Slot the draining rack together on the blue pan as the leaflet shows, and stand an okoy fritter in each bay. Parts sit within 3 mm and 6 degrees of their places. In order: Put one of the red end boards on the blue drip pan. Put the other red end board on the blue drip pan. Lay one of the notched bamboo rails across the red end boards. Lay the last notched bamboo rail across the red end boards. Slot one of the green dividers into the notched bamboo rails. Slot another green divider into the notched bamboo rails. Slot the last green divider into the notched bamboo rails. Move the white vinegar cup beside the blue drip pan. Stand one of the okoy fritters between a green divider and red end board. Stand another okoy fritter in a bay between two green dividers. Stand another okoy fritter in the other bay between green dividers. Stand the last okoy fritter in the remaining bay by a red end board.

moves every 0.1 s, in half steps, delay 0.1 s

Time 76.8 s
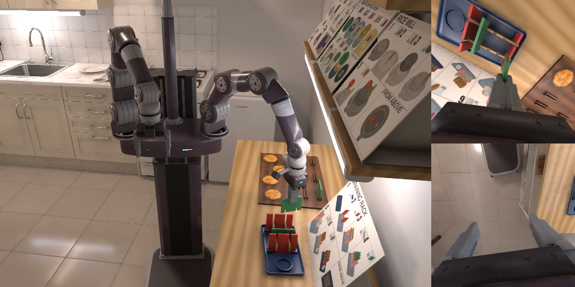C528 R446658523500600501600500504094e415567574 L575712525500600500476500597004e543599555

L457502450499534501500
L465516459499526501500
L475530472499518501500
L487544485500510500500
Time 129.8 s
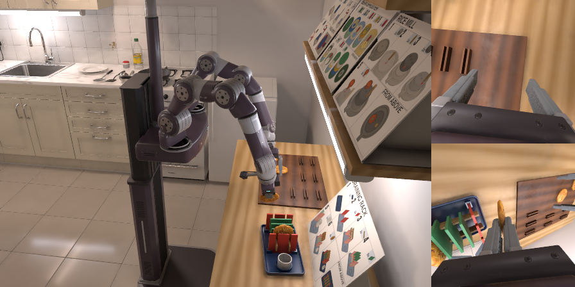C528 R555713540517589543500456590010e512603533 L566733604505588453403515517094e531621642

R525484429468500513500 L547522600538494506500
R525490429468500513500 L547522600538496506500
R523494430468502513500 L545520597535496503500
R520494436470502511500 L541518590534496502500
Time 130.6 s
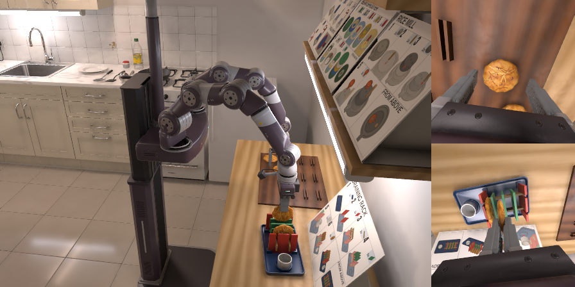C528 R564709510501600502504498600010e518604533 L585742643500600498401500514094e545626649

hold
hold
hold
hold
L497498500
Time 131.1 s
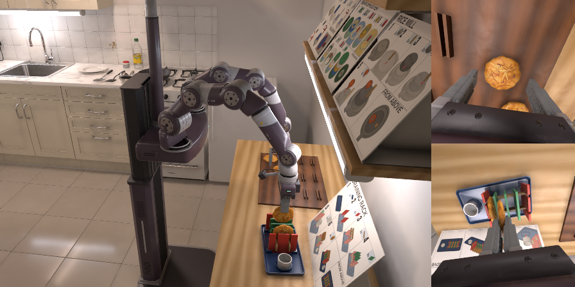C528 R564709510500600501504499600010e518604533 L585743643500600500401500514094e546627649

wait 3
R499502501 L499502501
R499508501 L500504500
R499518501 L500506500
R499526501 L499508501
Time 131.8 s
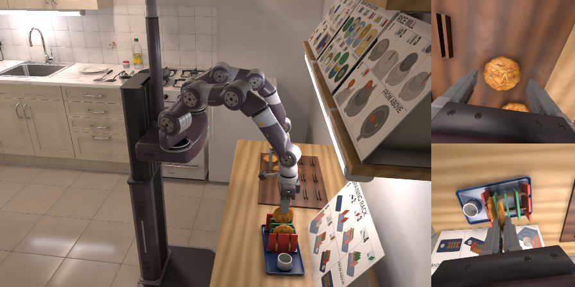C528 R564710510500600501504499600010e518605533 L585743643500600500401500514094e546627648

R499534501 L499512501
R497538503 L499514501501500501500
R499536501 L500516500
R497534500 L500516500
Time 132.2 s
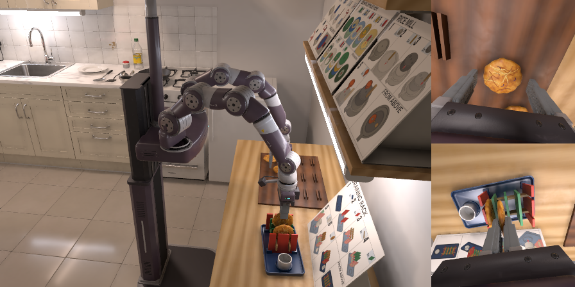C528 R564717510500600501504499600010e520610532 L585746643500600500401500514094e546630648

R497528500 L500514500
R499518501 L500510500
R497510503 L499506501
R499504501
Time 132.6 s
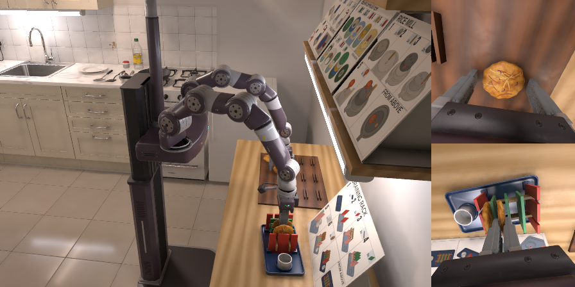C528 R564724510500600501504499600010e522615531 L586750643500600501401499514094e547633648

R499500501 L499500501
hold
hold
R499500501500500500505 L499498501499500501474
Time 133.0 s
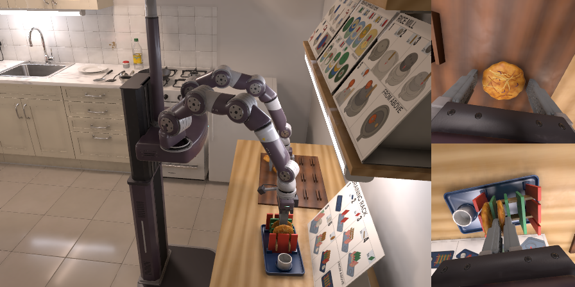C528 R564725510500600501504499600010e522615531 L586750643500600501401500514094e547634648

hold
hold
hold
hold
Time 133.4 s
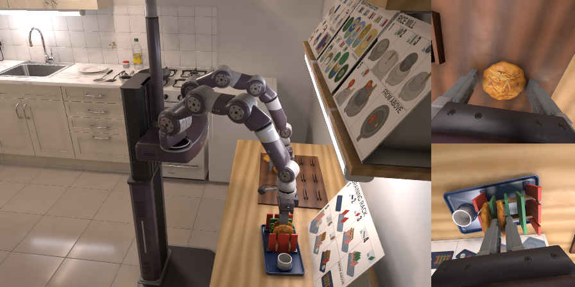C528 R564725510500600501504499600015e522616531 L586750643499600500401499514094e547634648

hold
hold
hold
R499496501
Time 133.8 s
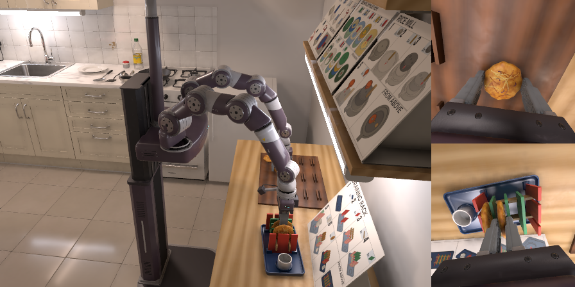C528 R564725510500600501504499600015e522616531 L586750643499600500401499514070e547634648

R499488501 L499492501
R497478503 L497482500
R497464503 L496470498499500499500
R497454508503500500505 L493462493496500498500
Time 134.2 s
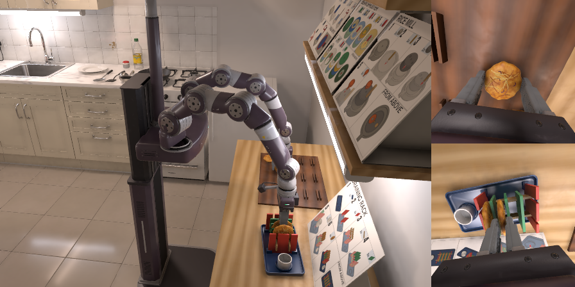C528 R564722510500600501504499600015e522614531 L586748643499600500401499514068e547633648

R496458525509500498500 L489462473490502498500
R495472545516500494500 L483468448482502498500
R492488566525500491500 L476476422473504497500
R492498583532500487500 L471480402466504495500
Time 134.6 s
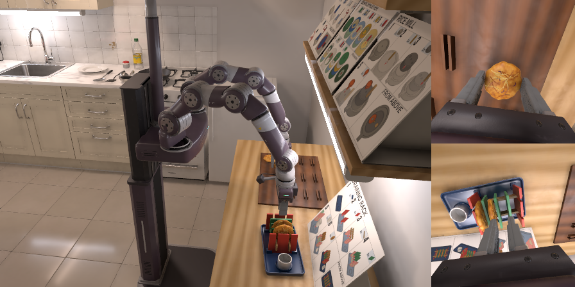C528 R564715517504599509504491599020e519607533 L583740635501599490401503515069e545625647

R490504590533500486500 L467482395463504495500
R491504592535500485500 L466480393462506494500
R491504594536498486500 L466480393459506494500
R491504594536498486500 L467480395459504494500
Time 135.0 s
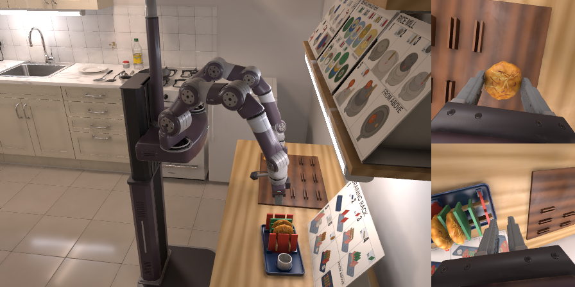C528 R562715536514593533502466594020e517605535 L576737612504594465402511517069e539622642

R491504594536500486500 L467478395459504494500
R491504592536500486500 L467476395462506494500
R490502587535500485500 L468478399462506494500
R489500580530500486500 L471480408465504494500
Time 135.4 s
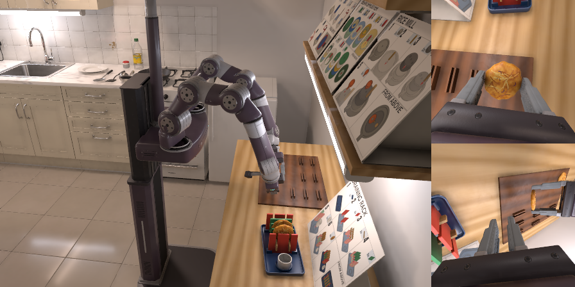C528 R561716556522580556497444583020e517609537 L569732589506581441403519516069e532625637

R493500561523500490500 L477482432472502496500
R495500539516500494500 L482486457482502498500
R495500521510500496500 L491494478490502498500
R497498508
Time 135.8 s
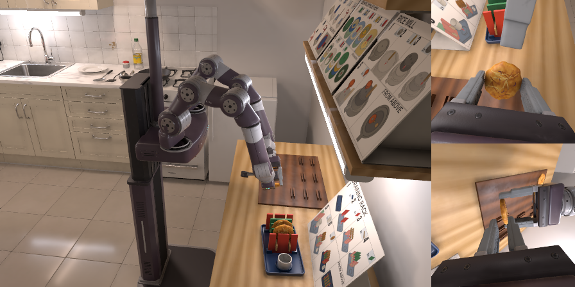C528 R560717568527569567493432573020e517614539 L565730576507569428404524514069e528629633

hold
R499498501 L499496501
hold
R498502504
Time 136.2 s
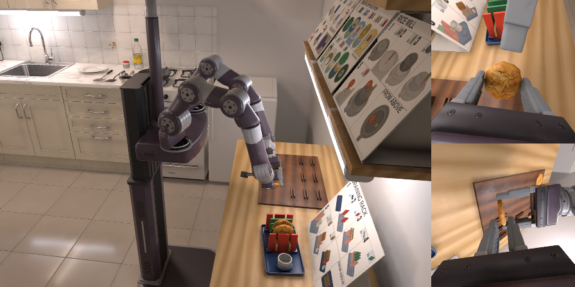C528 R560717568527568567493432572020e517614539 L565730576507569428404525514069e528630632

R500508508
R505514514
R506520519
R507524523
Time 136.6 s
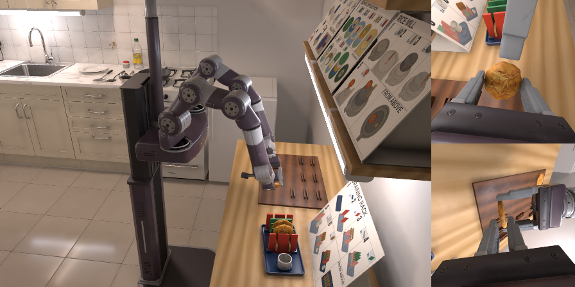C528 R561719570527568568493431572020e518616540 L565730575507569428404525514069e528630633

R506522524
R503516519
R504508513
hold
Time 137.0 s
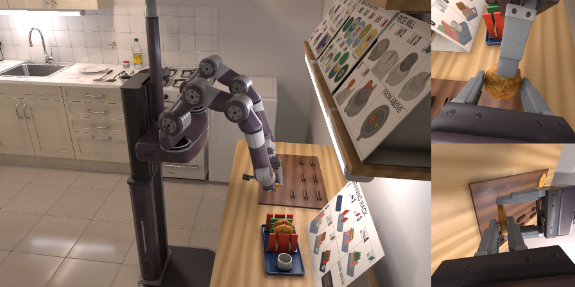C528 R563724574527568568493431572020e520620543 L565730576507569428404525514069e528630632

R499500501
R499498501500500500490
R499498501
hold
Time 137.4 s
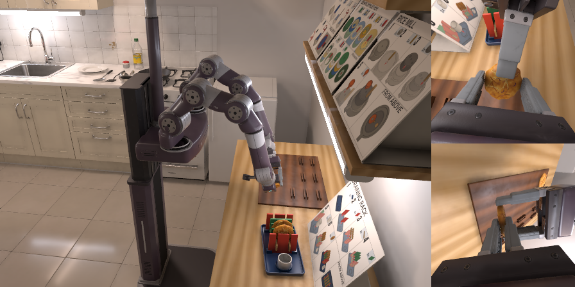C528 R563724574527568568493431572013e521621543 L565730575507569428404525514069e528630633

R499498501500500500497
L499498501500500500497
hold
L499498501499498499523
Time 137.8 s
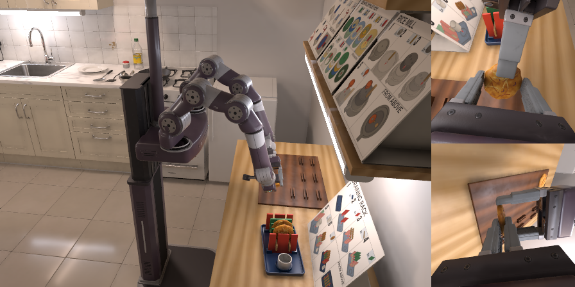C528 R563724575527569568492432573012e521621543 L565730576506569428404524515070e528629632

hold
L499498501
L499498501499500499500
R497498500 L498498504
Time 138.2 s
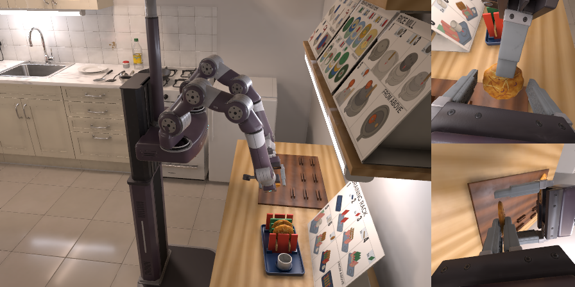C528 R563724575527569568492432572010e521621543 L565730576507569428404524514093e528630633

R496494496 L499494514
R493488490 L501492528
R491480478496500501500 L505490550503500500500
R492474467491500502500 L506488570506500500500
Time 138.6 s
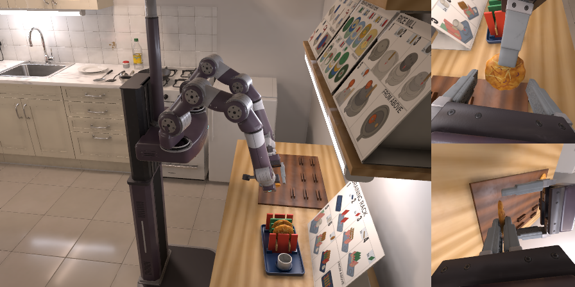C528 R562723572527569567493432573010e520620542 L565729580507569428404525514093e528629635

R497474455486500505500 L508496587513498502500
R500478446480500507500 L511506598520498504500
R503480441477500510500 L510516604525498504500
R505480437473500511500 L510522607529496506500
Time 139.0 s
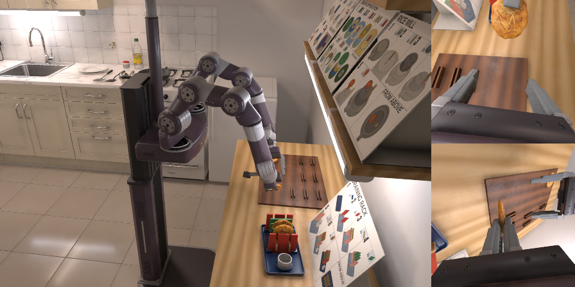C528 R562718562524577559496441580010e518613540 L568729599507576435404522515093e531624643

R505480437473500511500 L512522608531496504500
R505480437473500511500 L512522608531496504500
R503480435473500511500 L510522610532496506500
R503480435473500511500 L510522610532496506500
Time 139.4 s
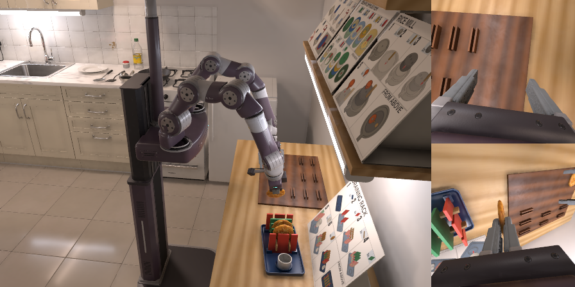C528 R563714547517589542500457590010e517606538 L571734623505588453402515516093e534621652

R503480435473500511500 L510520610534496505500
R503480435471500510500 L511520611532496503500
R503484435471500510500 L511520611531496504500
R503488435473502511500 L509518611532496506500
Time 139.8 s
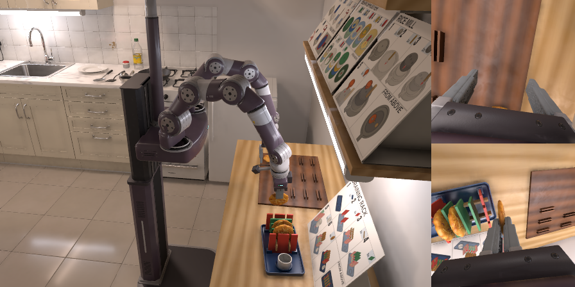C528 R564710533509597523503476597010e517602538 L574738647503597474402508516093e539620659

R505492437473502511500 L510516607531496504500
R503494441474500510500 L509516597530496503500
R501496456480500507500 L505512574524498503500
R501496472487500504500 L503506548517498501500
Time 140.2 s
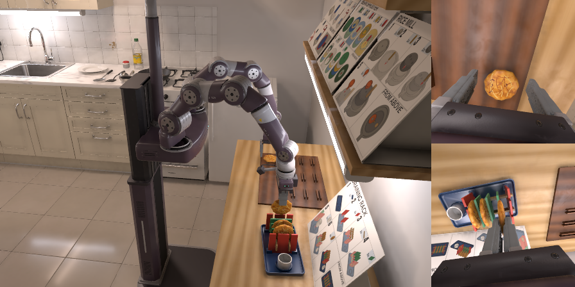C528 R564709520502600505505495600010e518602537 L576742668500600494401501515093e543622667

R498498486 L500502524
hold
R497498500497500500500 L499498501
R499498501
